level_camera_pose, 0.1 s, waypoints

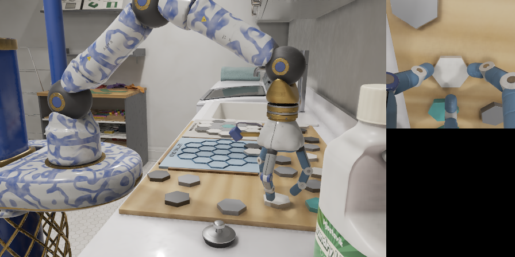R 177 283 623, 1 100 0, 60 0 80, 50, tips 0 -33 147, 29 17 147, -28 17 147. Base. Camera 328, 0 24 97, 100 0 0
R544571406501600500560500580050t500500500i500500500m500500500 B500500500

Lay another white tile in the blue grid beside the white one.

R544573406500600500561500579051t500499499
